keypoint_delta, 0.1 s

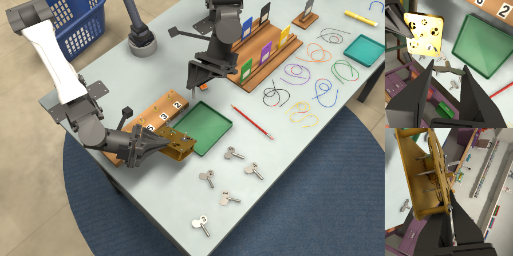R -110 770 440, 95 28 -9, 29 -83 48, 5. L -35 715 586, -29 80 -53, 46 60 66, 43. Camera 898, -5 85 53, 100 5 0

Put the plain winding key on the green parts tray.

R484512490498489471496496463 L492519496521496490514515511
